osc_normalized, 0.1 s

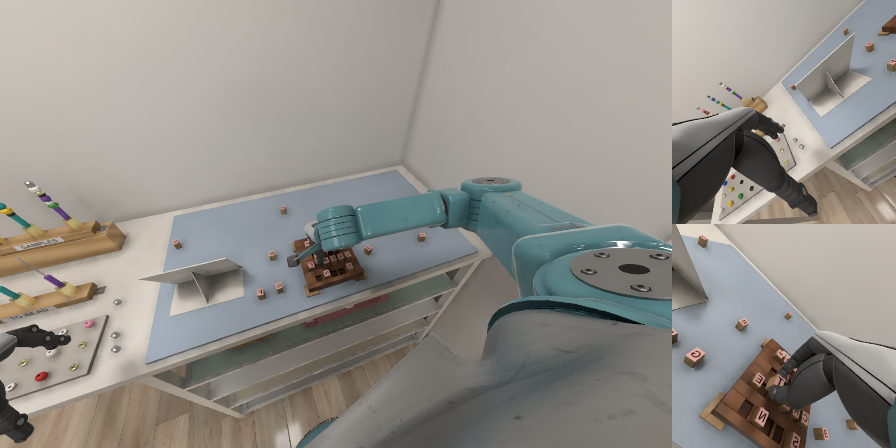R 449 -215 78, 0 0 -100, 97 -25 0, 5, tips 15 32 124, 16 59 126, 6 44 63. L 428 256 160, 0 0 -100, -98 20 0, 96, tips 15 12 123, 21 -106 124, 4 -106 125. Base. Head -35 45. Camera 126 -47 552, 58 -41 -71, -57 -82 0

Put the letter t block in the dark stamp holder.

[-0.002, 0.003, -0.003, 0.000, 0.000, 0.000, 1.00, 0.000, 0.000, 0.000, 0.000, 0.000, 0.000, 0.000, 0.000, 0.000, 0.000, 0.000, 0.000, 0.000, 0.000, 0.000, -1.00, 0.000, 0.000, 0.000, 0.000, 0.000, 0.000, 0.000, 0.000, 0.000, 0.000, 0.000, 0.000, 0.000, 0.000]
